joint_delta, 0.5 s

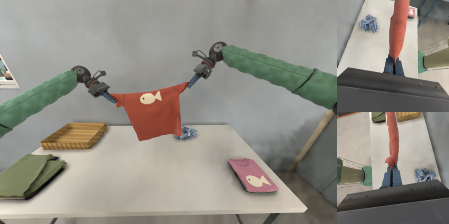R joints 105 46 -81 96 128 -78 -40, 770 -112 1324, -5 63 -78, 100 8 0, 3. L joints 80 60 -58 96 124 -86 -50, 774 318 1233, -2 -71 -70, -100 2 1, 3. Torso joints 666. Base. Head 0 25. Camera 156 2 1457, 90 0 -43, 0 -100 0

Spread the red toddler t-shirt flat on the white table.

R489477472477462537518498 L573464480423456415505501
